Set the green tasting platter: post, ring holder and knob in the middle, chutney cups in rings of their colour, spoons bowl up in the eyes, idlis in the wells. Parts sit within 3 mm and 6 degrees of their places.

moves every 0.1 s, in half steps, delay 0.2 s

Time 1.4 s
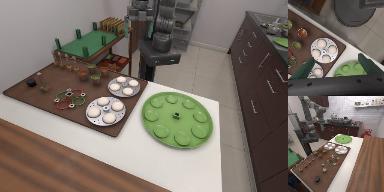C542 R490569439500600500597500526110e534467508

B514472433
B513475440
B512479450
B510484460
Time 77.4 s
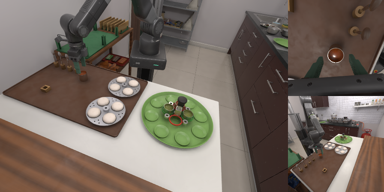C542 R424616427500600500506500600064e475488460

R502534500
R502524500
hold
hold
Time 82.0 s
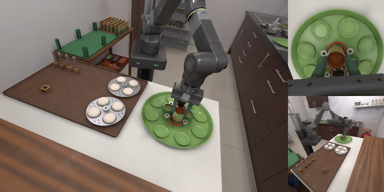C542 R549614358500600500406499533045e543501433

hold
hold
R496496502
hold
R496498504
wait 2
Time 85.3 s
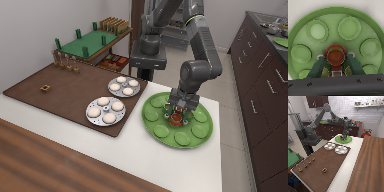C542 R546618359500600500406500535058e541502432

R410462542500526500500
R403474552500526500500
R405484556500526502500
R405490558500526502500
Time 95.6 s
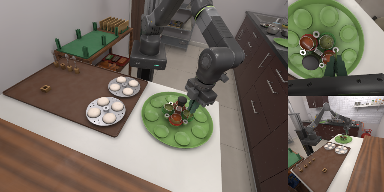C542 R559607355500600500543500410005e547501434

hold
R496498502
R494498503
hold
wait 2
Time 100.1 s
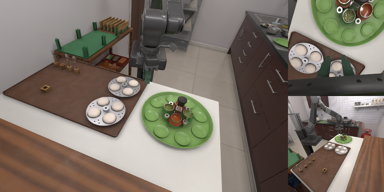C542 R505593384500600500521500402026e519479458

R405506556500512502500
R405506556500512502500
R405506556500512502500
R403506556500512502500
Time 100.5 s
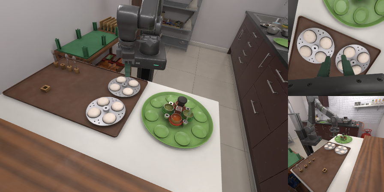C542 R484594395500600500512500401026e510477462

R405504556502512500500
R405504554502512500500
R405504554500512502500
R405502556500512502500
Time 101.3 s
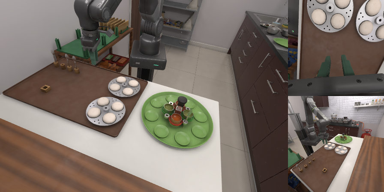C542 R442597418500600500494500400026e491478468

R405506556502512502500
R405506554500512502500
R405504554500512502500
R405506554500512502500
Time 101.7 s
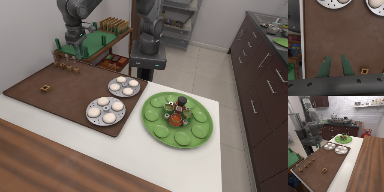C542 R421598430500600500486500401026e479481469

R407506554500512500500
R407506554500512500500
R405506556502512502500
R407506554502512502500
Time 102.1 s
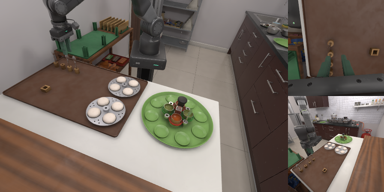C542 R400599441501600500477500403026e466487472

R415506549500510502500
R428506542500508502500
R449504532500506500500
R468502519500504500500
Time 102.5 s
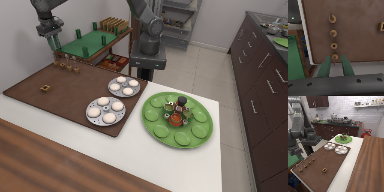C542 R380601452500600500469500405026e455494475

R485500509
R496498502
hold
hold
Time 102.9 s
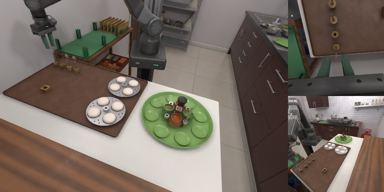C542 R374602455501600500467500406026e451496476

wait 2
R506498501
hold
R504498500
hold
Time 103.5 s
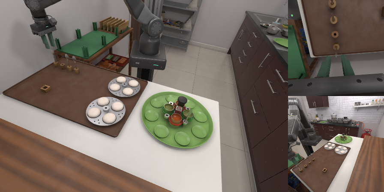C542 R374602455500600500467500406026e452496476

hold
R502522500
R500548498
R500564498500502500500
R500564500
R502556502
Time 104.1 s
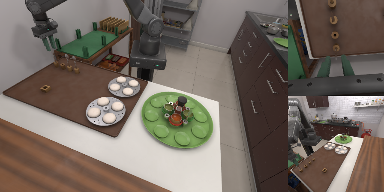C542 R374609455500600500467500406026e449500474

R502540502
R504520500
R502504500
hold
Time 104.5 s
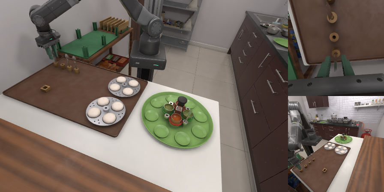C542 R374620455501600500466500406026e445504472

R502498502500500500474
hold
hold
hold
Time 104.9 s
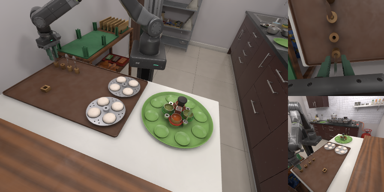C542 R374620455500600500466500406023e445504472

hold
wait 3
R502484500
R502466500
R502448500
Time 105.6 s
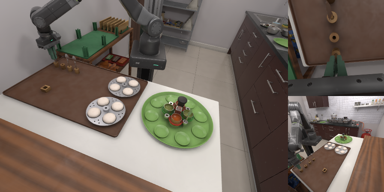C542 R374619455501600500466500406005e446503472

R504438498500498500500
R519434484500486500500
R541436467500472500500
R564450451500464500500
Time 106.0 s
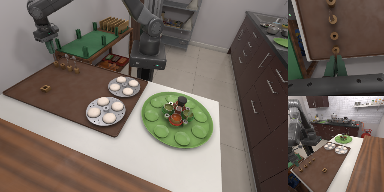C542 R376607453500600500470500405005e451498474

R580468439500462500500
R588482433500462500500
R592490436500460500500
R596496440500460500500
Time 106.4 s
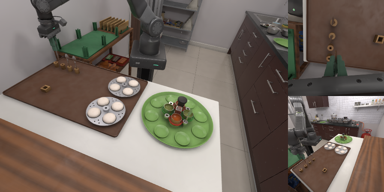C542 R391599441500600500497500400005e463489471

R597500442500462500500
R599502444500462498500
R599504448500460498500
R599506448498460500500
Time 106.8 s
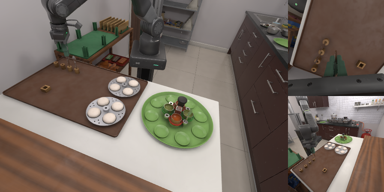C542 R412599428500600501527501404005e476484467

R601506449498460500500
R601506449500460500500
R601506449500462498500
R599504446500462498500
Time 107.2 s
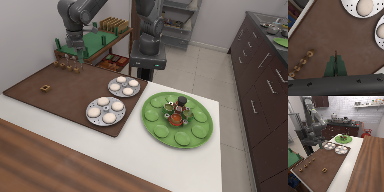C542 R434601417499600500554501416005e487481463

R599502448498460500500
R599502446498460500500
R599502446500462498500
R599502444500462498500
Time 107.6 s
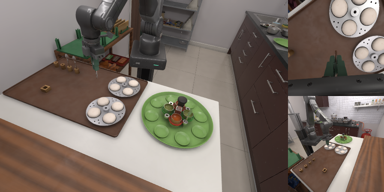C542 R455602406499600500576500435005e497480460

R597502444498460500500
R597502446498460500500
R597502446500462498500
R597500444500462498500
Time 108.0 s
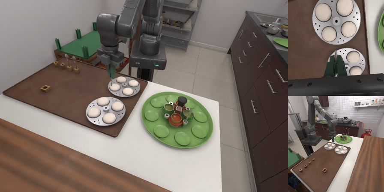C542 R476603394499600500592501460005e507481455

R597502444500460500500
R599504448498460500500
R599504448498460498500
R599504448500462498500
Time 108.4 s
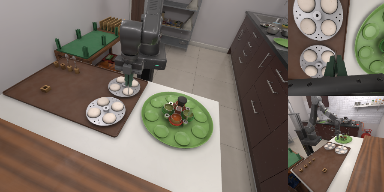C542 R497604382499600500599501489005e517484449

R599506450500462500500
R601506453498460500500
R599506452498460498500
R592508458500464498500
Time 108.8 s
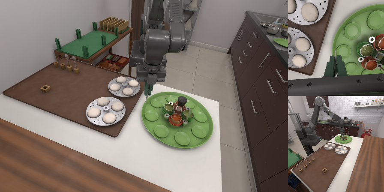C542 R519605371499600500598501518005e527489443

R581508465500470500500
R560504475498478500500
R539502485498484500500
R519500494
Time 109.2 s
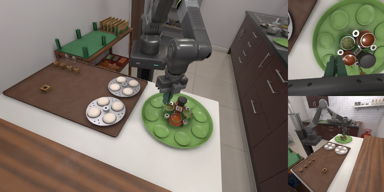C542 R536607363499600500592500540005e536494438

R504500500500498498500
hold
hold
R500498502
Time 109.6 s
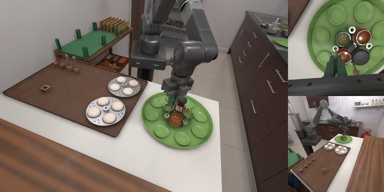C542 R539607362500600500590500543005e537494438

hold
R498498502
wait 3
R498508504
R497520506
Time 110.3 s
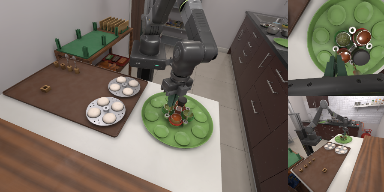C542 R539607362500600500590500543005e537494438

R498528504
R500530502
R500534500
R498536502
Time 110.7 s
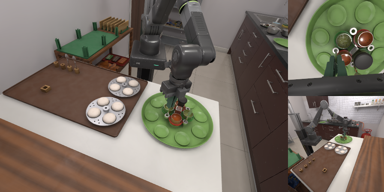C542 R538612363500600500590500543005e537497436

R498532502
R498522502
R500510502
R500502502
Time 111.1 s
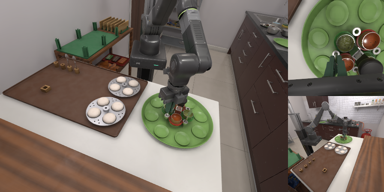C542 R538619363500600500590500543005e538500432

hold
hold
R500498502500500500517
hold
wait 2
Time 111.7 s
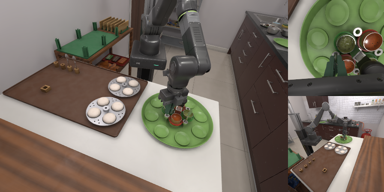C542 R538620363500600500590500543005e538500432

hold
hold
hold
hold
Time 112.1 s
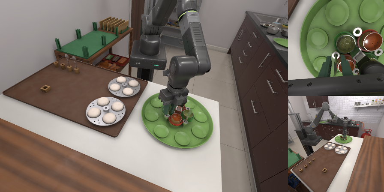C542 R538620363500600500590500543022e538500432

R498474500
R498444500
R500418502
R495406506500500500504
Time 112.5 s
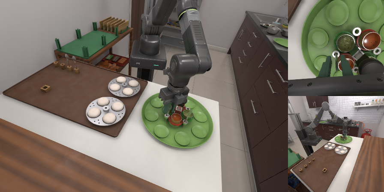C542 R538615362500600500590500543022e537498435

R479412514500494500500
R458430526500490500500
R432452542500488500500
R415470555500486500500
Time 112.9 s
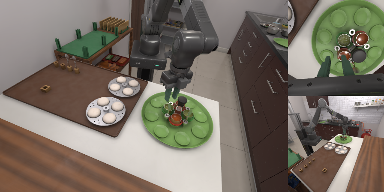C542 R532596366500600500588500548026e533489444

R404484560500484500500
R404492560500484502500
R404498560500486502500
R404502562502486500500
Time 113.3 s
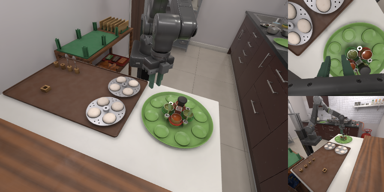C542 R514593377500600499583500556026e524482453

R404504560502486500500
R404506560500484502500
R404508560500484502500
R406508560500486500500
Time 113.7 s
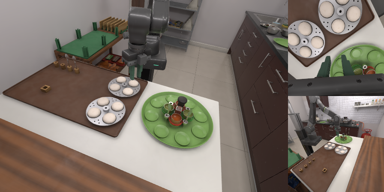C542 R493594389500600500576500565026e515478459

R407506558500486500500
R404506560500486502500
R404504560500486502500
R406504560502484502500
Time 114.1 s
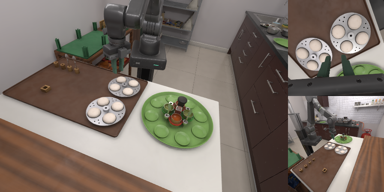C542 R473596402501600500568500573026e506477464

R406504560502484502500
R406504560500486502500
R404504560500486502500
R404504560500486500500
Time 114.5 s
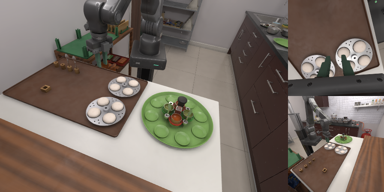C542 R452597414500600500560500580026e497477467

R406506560500484500500
R406506560500484502500
R406506560502486502500
R406506560502486502500
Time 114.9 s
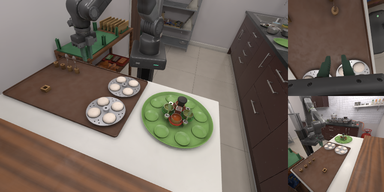C542 R431598427501600499550500587026e487479469

R407508558500486502500
R411508558500486502500
R417508553500486500500
R428508546500488500500
